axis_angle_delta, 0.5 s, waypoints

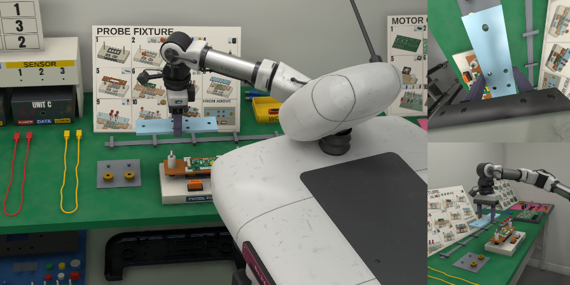R 782 67 143, 1 0 -100, 97 -26 1, 57. Camera -642 568 1205, 74 -32 -60, -37 -93 3

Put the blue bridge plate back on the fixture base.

position: -6.6 -4.2 -0.3; rotation: 0.26 0.96 0.05 0.3; gripper: 4.7
